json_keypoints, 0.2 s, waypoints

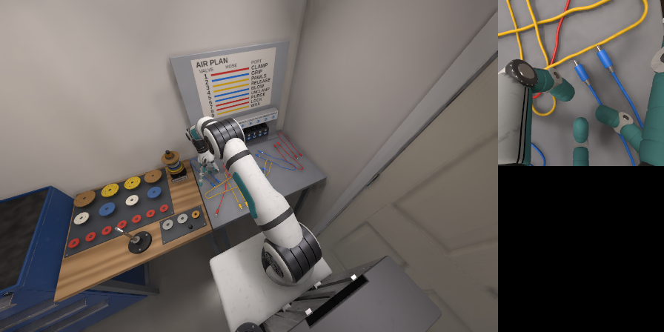R 629 63 56, -37 -13 -92, 87 30 -40, 33, tips 0 -25 132, 112 -37 130, 15 19 133, -15 20 133, -113 -37 129. Base. Camera 12 153 820, 57 -29 -77, -45 -89 0
{"arm": {"points": [673.4, 79.2, 166.0, 605.7, 55.2, 66.3, 651.7, 71.1, 45.4], "thumb": [0.0, -24.6, 132.5], "index": [112.0, -36.6, 129.9], "middle": [14.6, 19.4, 132.8], "ring": [-14.6, 19.8, 132.6], "little": [-112.8, -36.6, 128.8]}, "base": [0.0, 0.0, 0.000]}

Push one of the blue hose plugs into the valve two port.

{"arm": {"points": [674.1, 78.9, 165.9, 606.6, 55.4, 66.0, 652.4, 71.4, 45.2], "thumb": [0.0, -24.8, 132.2], "index": [113.4, -36.5, 128.2], "middle": [14.7, 19.4, 132.6], "ring": [-14.6, 19.9, 132.6], "little": [-112.6, -36.4, 129.2]}, "base": [0.1, 0.0, 0.000]}
